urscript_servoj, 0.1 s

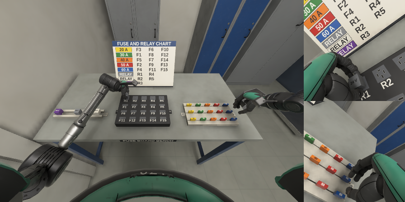R joints 27 102 -54 114 66 -26 34, 405 -443 109, 1 1 -100, 100 0 1, 19, tips 15 30 124, 24 64 126, 6 63 125, -10 40 66, -21 39 59. L joints 24 21 -26 98 12 -76 29, 542 162 66, 0 -1 -100, -100 -3 0, 23, tips 15 -26 125, 24 -64 126, 6 -65 125, -10 -43 56, -22 -42 51. Torso joints 361. Base. Head 0 49. Camera 89 0 554, 64 0 -77, 0 -100 0
servoj([0.4705, 1.7771, -0.9369, 1.9890, 1.1555, -0.4512, 0.5956]) # right
rq_move(205) # right
set_thumb([0.015, 0.030, 0.124]) # right
set_index([0.024, 0.064, 0.126]) # right
set_middle([0.006, 0.063, 0.125]) # right
set_ring([-0.010, 0.040, 0.066]) # right
set_little([-0.021, 0.039, 0.059]) # right
servoj([0.4243, 0.3736, -0.4486, 1.7091, 0.2148, -1.3194, 0.5140]) # left
rq_move(194) # left
set_thumb([0.015, -0.026, 0.125]) # left
set_index([0.024, -0.064, 0.126]) # left
set_middle([0.006, -0.065, 0.125]) # left
set_ring([-0.010, -0.043, 0.056]) # left
set_little([-0.022, -0.042, 0.051]) # left
set_torso([0.361])
set_base([0.000, 0.000, 0.0000])
set_head([0.0006, 0.8516])

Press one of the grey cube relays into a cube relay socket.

servoj([0.4709, 1.7720, -0.9333, 1.9861, 1.1572, -0.4571, 0.5925]) # right
set_index([0.024, 0.064, 0.125]) # right
set_middle([0.006, 0.064, 0.126]) # right
set_little([-0.021, 0.039, 0.060]) # right
servoj([0.4109, 0.3727, -0.4531, 1.6858, 0.2089, -1.2879, 0.5136]) # left
rq_move(237) # left
set_thumb([0.020, -0.066, 0.107]) # left
set_index([0.021, -0.044, 0.118]) # left
set_middle([0.005, -0.046, 0.116]) # left
set_ring([-0.010, -0.043, 0.057]) # left
set_little([-0.021, -0.041, 0.052]) # left
